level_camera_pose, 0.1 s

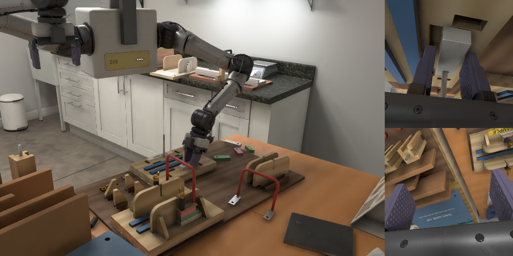R -363 180 940, 0 100 0, 80 0 60, 94. L 9 627 1260, -26 94 -23, 66 0 -75, 33. Base. Camera 698, 1 36 93, 100 -3 0
R409545485500600500580500560094 L502657565474594477566500425033 B500500500

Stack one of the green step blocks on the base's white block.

L505650567473594478564500423033
